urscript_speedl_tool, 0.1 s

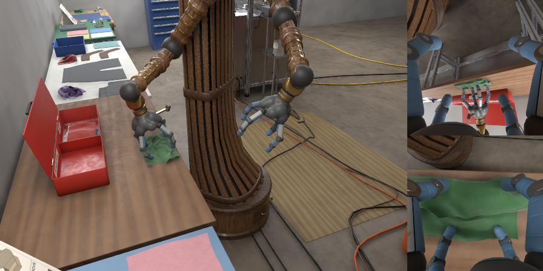R -227 716 1145, 27 96 11, -36 21 -91, 128, tips 0 -75 179, 74 0 179, 1 73 178, -73 -2 178. L 192 615 1058, -51 86 10, 45 36 -81, 160, tips 0 89 179, 90 0 179, 0 -90 179, -90 0 179. Base. Camera 1599, -2 51 86, 100 3 0

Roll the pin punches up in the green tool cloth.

speedl(in_tool([-0.026, 0.020, -0.011, 0.00, 0.00, 0.00]), a=5) # right
rq_move(82) # right
set_thumb([0.000, 0.000, 0.000]) # right
set_index([0.000, 0.000, 0.000]) # right
set_middle([-0.003, 0.011, 0.001]) # right
set_ring([-0.012, 0.009, 0.000]) # right
speedl(in_tool([0.000, 0.000, 0.000, 0.00, 0.00, 0.00]), a=5) # left
rq_move(47) # left
set_thumb([0.000, 0.000, 0.000]) # left
set_index([0.000, 0.000, 0.000]) # left
set_middle([0.000, 0.000, 0.000]) # left
set_ring([0.000, 0.000, 0.000]) # left
set_base([0.000, 0.000, 0.00])
